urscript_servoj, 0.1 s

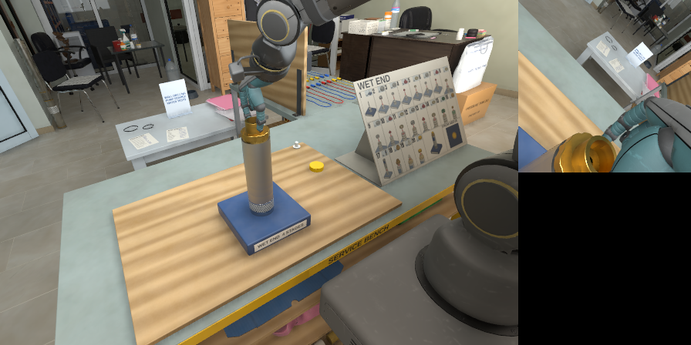R joints 9 -8 31 118 -18 37 37, 443 134 1054, -2 0 -100, 100 -5 -2, 18, tips 12 19 104, 13 63 105, 6 37 54. Torso joints 539. Base. Camera -7 364 1273, 74 -38 -56, -50 -86 -7
servoj([0.1564, -0.1315, 0.5416, 2.0516, -0.3170, 0.6532, 0.6529])
rq_move(197)
set_thumb([0.012, 0.019, 0.104])
set_index([0.013, 0.063, 0.105])
set_middle([0.006, 0.037, 0.054])
set_torso([0.539])
set_base([0.000, 0.000, 0.0000])

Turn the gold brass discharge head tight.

servoj([0.1530, 0.0500, 0.7388, 1.8954, -0.7324, 1.0860, 1.5323])
rq_move(245)
set_thumb([0.015, 0.034, 0.100])
set_index([0.015, 0.043, 0.100])
set_base([0.000, 0.000, 0.0002])
